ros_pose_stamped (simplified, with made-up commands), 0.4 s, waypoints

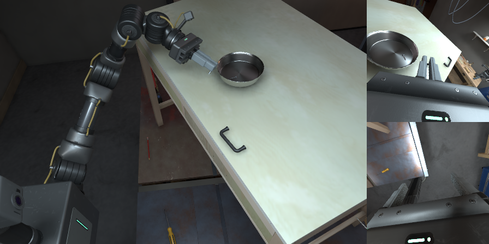R 417 -386 1469, 0 0 -100, 0 -100 0, 110. L 604 393 1715, 73 -60 -33, -53 -80 26, 7. Camera 515 -239 2244, -2 63 -78, 99 -8 -9
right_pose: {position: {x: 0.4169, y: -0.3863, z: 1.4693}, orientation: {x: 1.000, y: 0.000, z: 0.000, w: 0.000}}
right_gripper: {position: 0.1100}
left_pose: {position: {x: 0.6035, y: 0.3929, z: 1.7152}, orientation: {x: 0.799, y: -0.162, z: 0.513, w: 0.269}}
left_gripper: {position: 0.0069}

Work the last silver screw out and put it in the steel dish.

right_pose: {position: {x: 0.4172, y: -0.3865, z: 1.4687}, orientation: {x: 1.000, y: 0.000, z: 0.000, w: 0.000}}
left_pose: {position: {x: 0.6516, y: 0.4457, z: 1.7115}, orientation: {x: 0.831, y: -0.146, z: 0.517, w: 0.141}}
left_gripper: {position: 0.0000}
